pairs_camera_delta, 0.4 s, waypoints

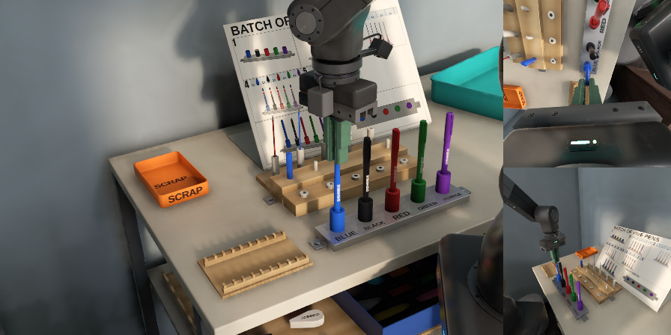R 129 -21 869, 7 88 47, 64 32 -70, 7. Camera 550, -7 -88 -47

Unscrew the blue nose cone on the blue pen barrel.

position x=+0 y=+0 z=+0 rotation rx=-3.8 ry=-45.0 rz=-24.1 grip=-3
